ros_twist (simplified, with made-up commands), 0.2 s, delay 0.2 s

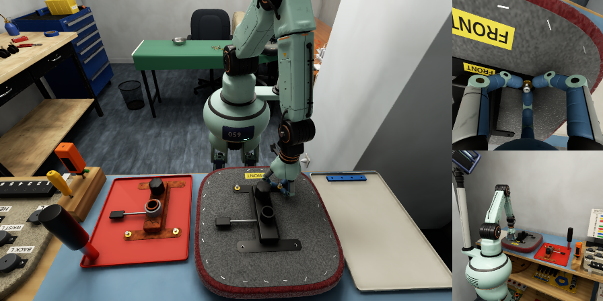R 408 126 72, 1 1 -100, 22 98 1, 18, tips 0 -17 132, 15 8 132, -15 8 132. Base. Camera 866 -80 679, -73 2 -68, 2 100 1

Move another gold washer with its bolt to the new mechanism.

twist: {linear: {x: 0.000, y: -0.009, z: 0.077}, angular: {x: 0.00, y: 0.00, z: 0.02}}
gripper: {position: 0.022}
thumb: {thumb_x: 0.000, thumb_y: 0.000, thumb_z: 0.000}
index: {index_x: 0.000, index_y: 0.000, index_z: 0.000}
middle: {middle_x: 0.000, middle_y: 0.000, middle_z: 0.000}
cmd_vel: {linear: {x: 0.000, y: 0.000}, angular: {z: 0.00}}
